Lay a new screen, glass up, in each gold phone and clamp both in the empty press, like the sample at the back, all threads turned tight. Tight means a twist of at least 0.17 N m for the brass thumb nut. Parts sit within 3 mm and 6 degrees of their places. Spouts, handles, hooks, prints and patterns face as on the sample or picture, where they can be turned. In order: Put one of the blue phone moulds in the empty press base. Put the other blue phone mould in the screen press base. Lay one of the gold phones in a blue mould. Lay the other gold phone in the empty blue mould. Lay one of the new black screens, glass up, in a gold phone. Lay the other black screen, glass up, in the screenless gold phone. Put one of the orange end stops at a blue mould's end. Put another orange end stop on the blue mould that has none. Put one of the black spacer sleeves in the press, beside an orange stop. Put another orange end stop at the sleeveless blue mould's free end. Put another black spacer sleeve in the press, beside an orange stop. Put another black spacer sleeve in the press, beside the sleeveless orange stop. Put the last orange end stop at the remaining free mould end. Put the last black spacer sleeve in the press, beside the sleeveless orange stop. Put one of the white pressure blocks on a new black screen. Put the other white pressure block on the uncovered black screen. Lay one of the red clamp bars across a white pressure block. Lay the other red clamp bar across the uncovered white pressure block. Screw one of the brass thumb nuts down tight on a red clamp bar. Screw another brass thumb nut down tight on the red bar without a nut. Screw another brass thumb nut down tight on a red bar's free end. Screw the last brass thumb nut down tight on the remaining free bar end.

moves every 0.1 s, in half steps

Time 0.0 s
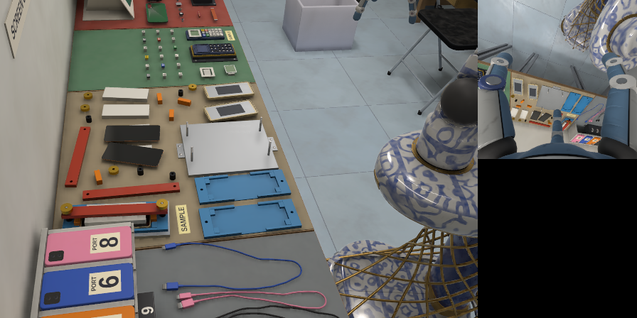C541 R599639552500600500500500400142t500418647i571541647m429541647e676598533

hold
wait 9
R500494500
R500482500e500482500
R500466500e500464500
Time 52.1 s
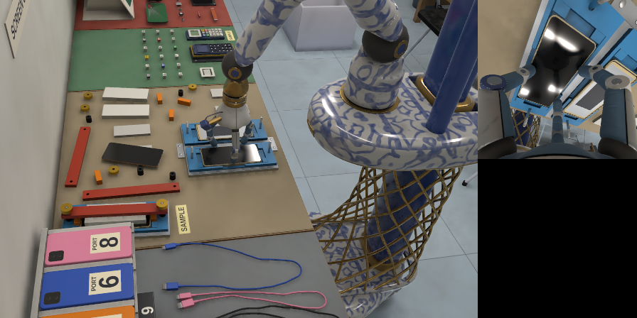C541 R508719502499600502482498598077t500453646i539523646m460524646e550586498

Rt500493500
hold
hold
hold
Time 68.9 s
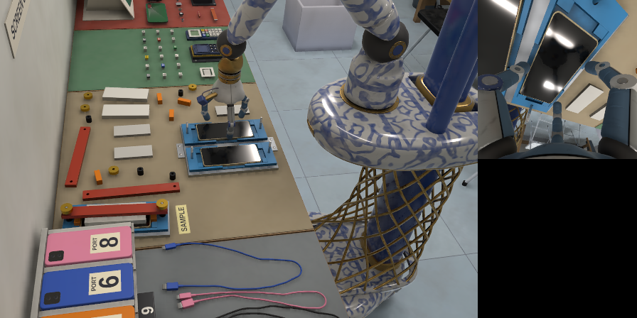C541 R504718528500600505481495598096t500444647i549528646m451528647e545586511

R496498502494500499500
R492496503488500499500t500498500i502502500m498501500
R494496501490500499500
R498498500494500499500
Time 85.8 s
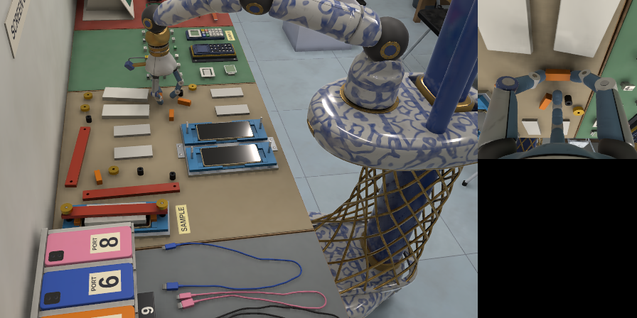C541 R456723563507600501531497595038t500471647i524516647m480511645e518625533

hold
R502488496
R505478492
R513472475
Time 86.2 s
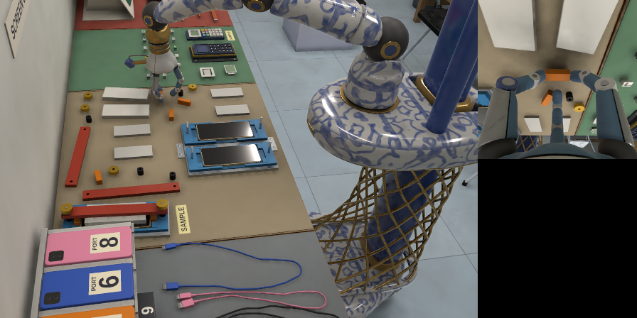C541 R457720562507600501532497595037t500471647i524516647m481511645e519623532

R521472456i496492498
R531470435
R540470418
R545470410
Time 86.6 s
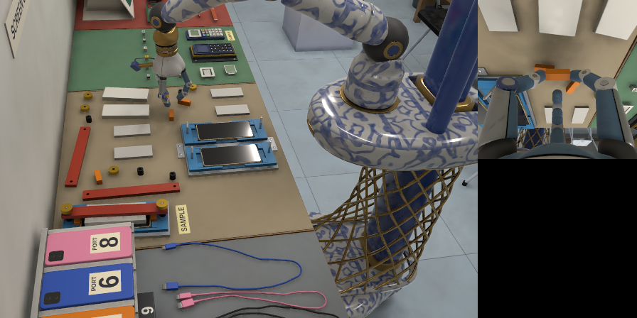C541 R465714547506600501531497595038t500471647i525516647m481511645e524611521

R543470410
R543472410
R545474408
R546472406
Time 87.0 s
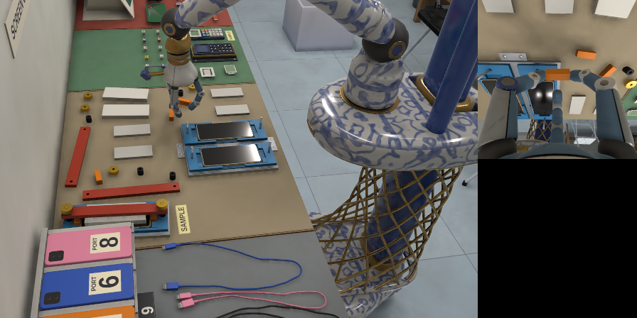C541 R475708527506600501531497595038t500471647i525516647m481511645e533599509

R543472408
R543474408
R543476408498498498500
R543488410
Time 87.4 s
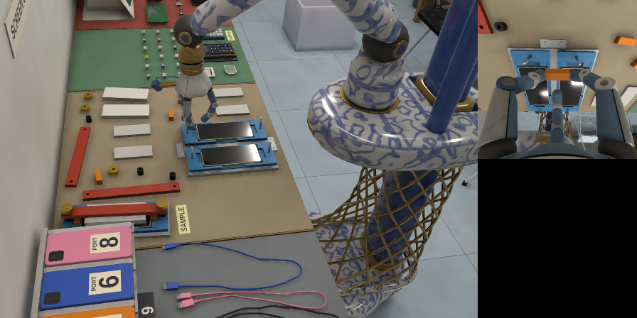C541 R485703507507600501531497595038t500471647i525516647m481511645e544592499

R543504414498500500500
R531536437
R516562463
R506560484
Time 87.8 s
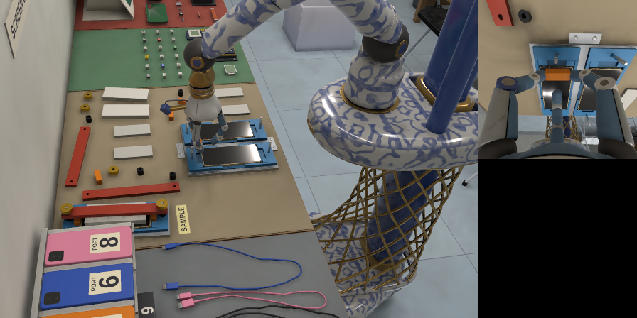C541 R491712495507600501531497595038t500471647i525516647m481511645e546593492

R502540496
R502520500
hold
hold
hold
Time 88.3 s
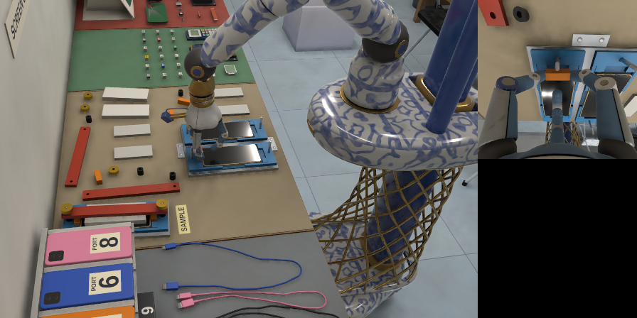C541 R491716495507600500531498595038t500471647i525516647m481511645e544596492

hold
R496506500500502500500
R496512498502504500500
R498510498
R500506500
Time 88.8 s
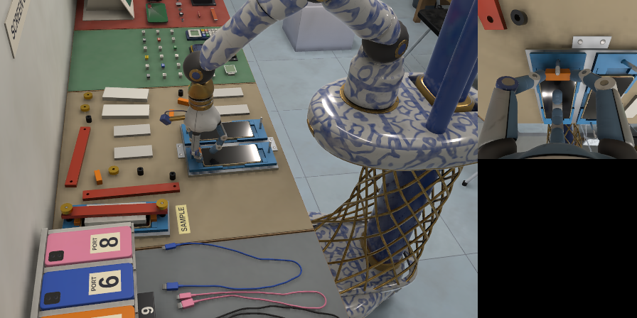C541 R490718494507600501533497594038t500471647i525516647m481511645e543597491

R500504502
R500504500
R502502500
hold
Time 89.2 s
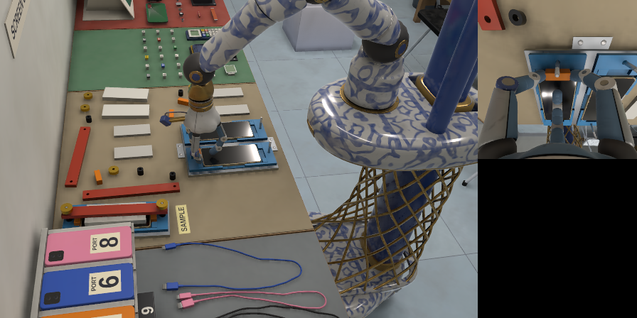C541 R490718494507600501533497594038t500471647i525516647m481511645e543598491

R504500500
hold
R502502500
R500504500
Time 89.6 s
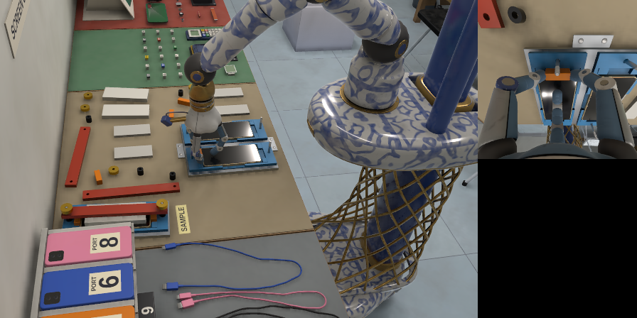C541 R491719494506600501533497594038t500471647i525516647m481511645e543597491

R500506500
R500504500
R500502500
hold
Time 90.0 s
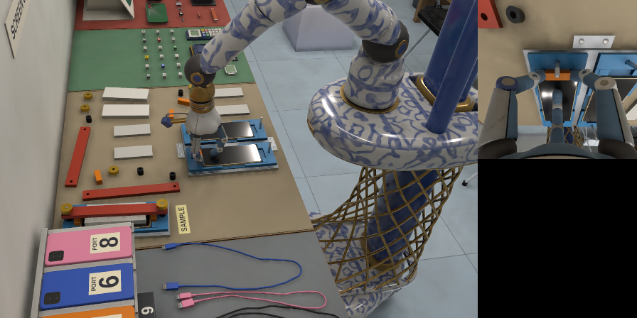C541 R491720494506600501533497594038t500471647i525516647m481511645e543598491

hold
Rt500503499i498496499
R500500500t500501500i500500501
Rt500499500i501500500m499501500
Rt500498500i502501500m498501500
Rt500498500i502501500m497502500
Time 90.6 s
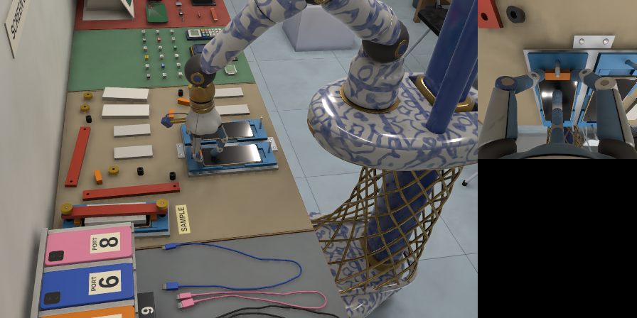C541 R491719494506600501533497594040t500469647i526516647m480511645e543598490

Rt500497500i503502500m497502500
Rt500497500i504502500m497502500
Ri505502500
Ri505502500
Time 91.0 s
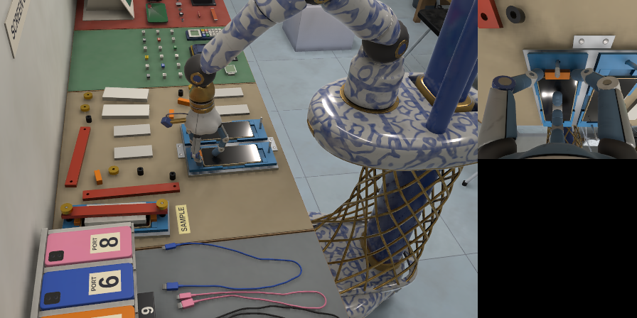C541 R491720494506600501533497594047t500466647i529518647m477513645e543598491

hold
R500494500
R500484500
R500468502t500499500i500500501m495503501
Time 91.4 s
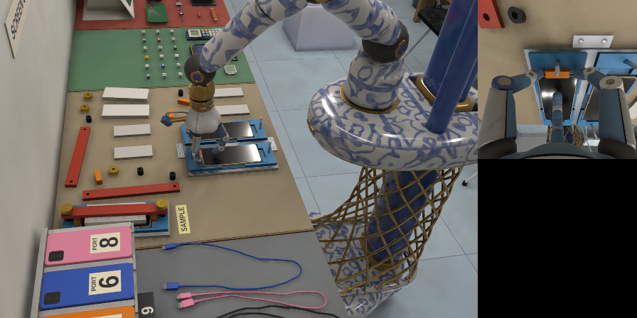C541 R491718494506600501533497594050t500466647i532519647m476514645e543597491

R498450504i499499500m494503501
R485446525500492500500
R468458555500476502500m497502501
R454478576498464504500m498501501
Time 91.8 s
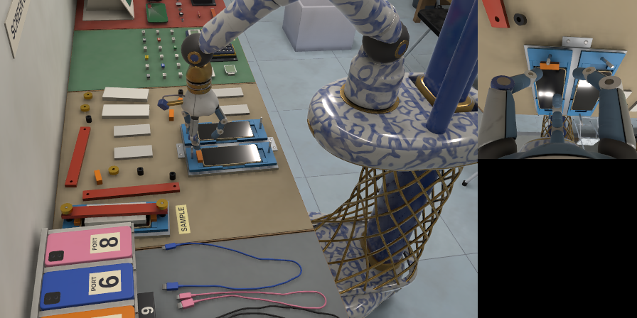C541 R487708500505600501525497597054t500465647i531518647m471517646e545592495

R449498585498454504500
R447514587499450506500
R447520589499450508500
R447520589499450508500
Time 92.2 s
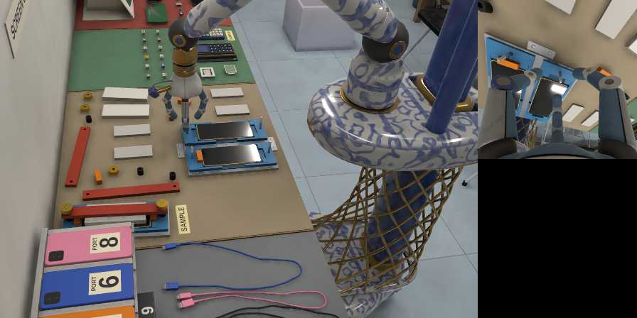C541 R475710519501600501488499599055t500465647i531518647m470517647e536595508

R447522589499450508500
R449522583501452508500
R452524582501454508500
R464524563501464508500
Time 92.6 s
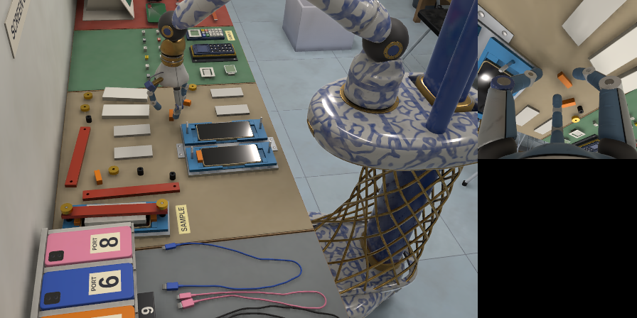C541 R465714535497600500457498590055t500465647i531518647m470517647e528602523

R478524536499478506500
R490518515500490504500
R497510506
R500502500500498500500
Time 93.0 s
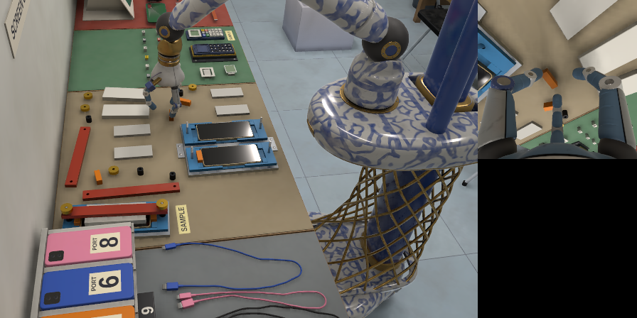C541 R460719543493600499444497583055t500465647i531518647m470517647e526606527

hold
hold
R500504500
R500510500
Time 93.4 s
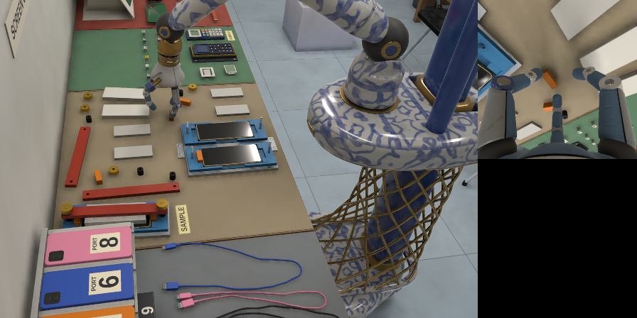C541 R460719543494600499443497582055t500465647i531518647m470517647e526606527

R500514500
R500516498
R500516500
R500512500
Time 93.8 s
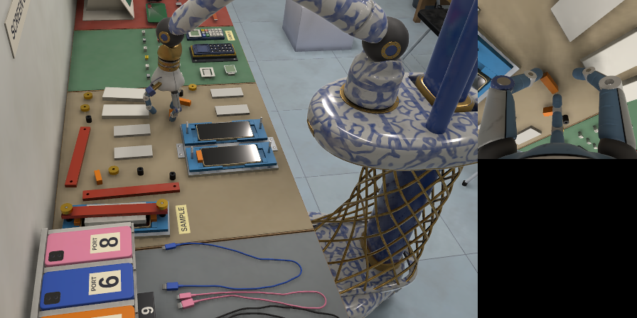C541 R460723542494600499443497582055t500465647i531518647m470517647e525608527

hold
hold
Rt500504500i497498500m502499500
Rt500506500i493496500m504498500
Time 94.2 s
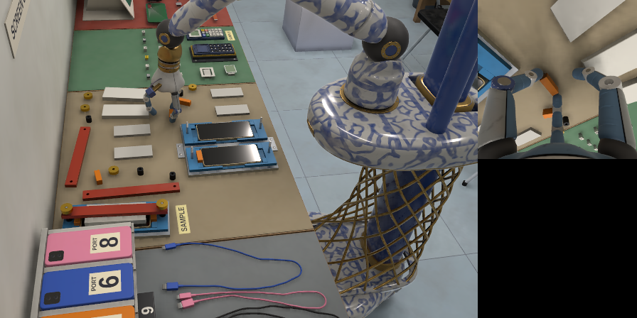C541 R460723542494600499443497582052t500467647i530517647m471517647e525608528

Ri491495500m504498500
Rt500506500i495497500m504498500
Rt500501500m501500500
Rt500504498i497498498m505497498
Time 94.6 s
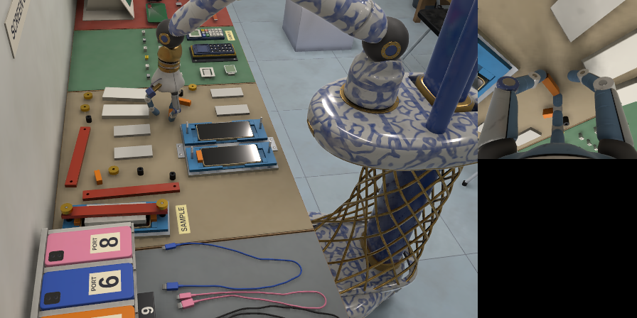C541 R460723542494600499443497582043t500471647i524514647m473517647e525608528

Rt500504498i496497498m506495498
Rt500506498i495497498m507495498
Rm505494498
hold
hold
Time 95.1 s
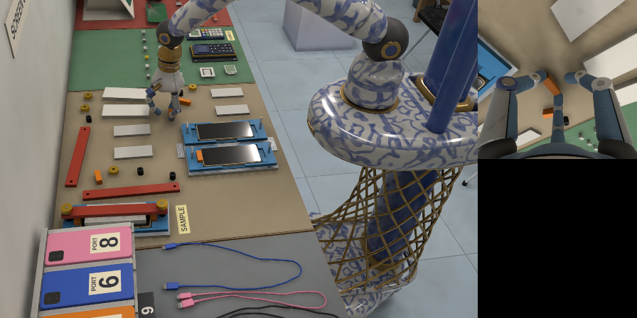C541 R460723542494600499443497582037t500472646i519511645m475517646e525608528

R502490500
R508480499
R527476493
R548480487500498500500
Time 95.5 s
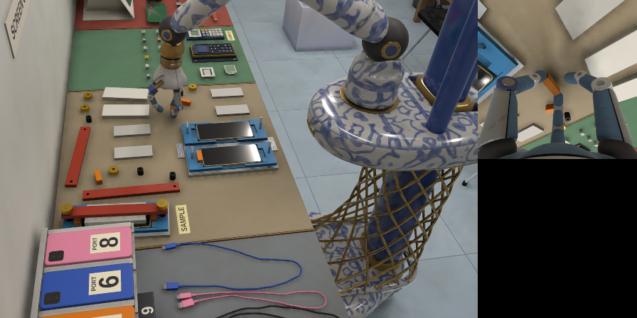C541 R463720542493600499444497582037t500472646i519511645m475517646e527604527

R568484481502496500500
R585486476502496500500
R595486473502496498500
R595488473502496498500m504493498
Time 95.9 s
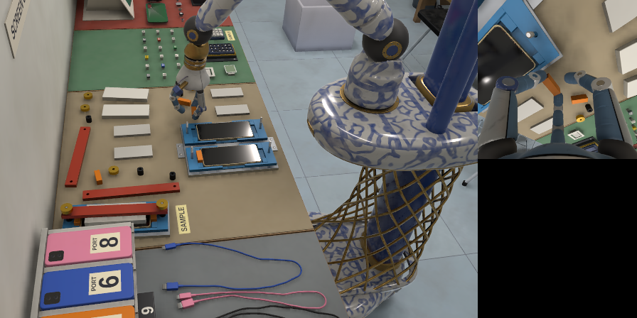C541 R481717537492600501441495581037t500472646i519511645m475517646e536592524

R597488474500496498500
R597488474500496498500
R597490474502496498500
R595492473502496496500
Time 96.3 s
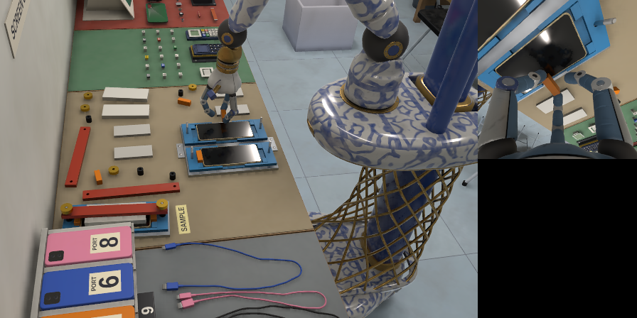C541 R502714532492600502439494579037t500472646i519511645m475516646e547581522

R589494477500496496500
R578498480500496498500
R554508485
R529514491
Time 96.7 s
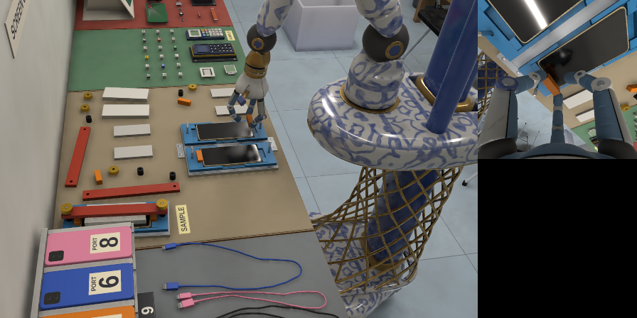C541 R519714528493600502437494577037t500472646i519511645m475516646e554577521

R510510497500500498500m503493498
R504504500
hold
hold
